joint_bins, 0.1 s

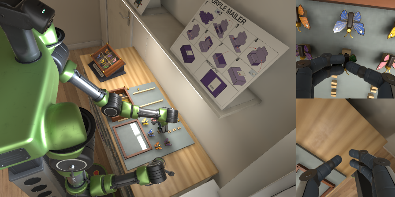R joints 17 -12 124 35 -91 125, 413 -257 924, 1 0 -100, -70 -71 -1, 14, tips 0 -16 146, 12 15 147, -12 15 147. L joints -26 35 52 -34 -103 -66, 610 28 852, 1 -4 -100, -2 100 -4, 1, tips 0 9 128, 12 -10 130, -12 -10 130. Torso joints 683. Base. Camera 108 -543 1982, 36 56 -75, 90 -42 11

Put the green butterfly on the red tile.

128 128 128 128 128 129 28 128 128 128 128 128 128 128 128 128 128 128 128 128 128 128 1 128 128 128 128 128 128 128 128 128 135 128 128 128
